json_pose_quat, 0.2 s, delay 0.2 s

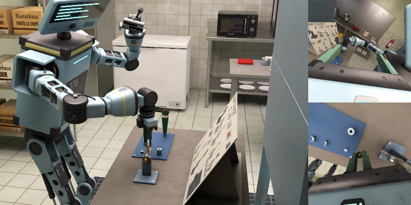R 520 -243 93, 1 1 -100, 61 -79 0, 16. L 337 168 506, 21 -97 -12, -94 -23 25, 110. Base. Camera 875 -1691 823, -21 92 -35, 98 22 1
{"right": {"position": [0.520, -0.243, 0.093], "rotation": [0.002, -0.946, -0.324, -0.006], "gripper": 0.016}, "left": {"position": [0.337, 0.168, 0.506], "rotation": [0.479, 0.639, -0.392, 0.457], "gripper": 0.110}, "base": [0.000, 0.000, 0.000]}

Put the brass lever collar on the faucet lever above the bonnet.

{"right": {"position": [0.527, -0.271, 0.129], "rotation": [-0.006, -0.733, -0.680, -0.004], "gripper": 0.000}}
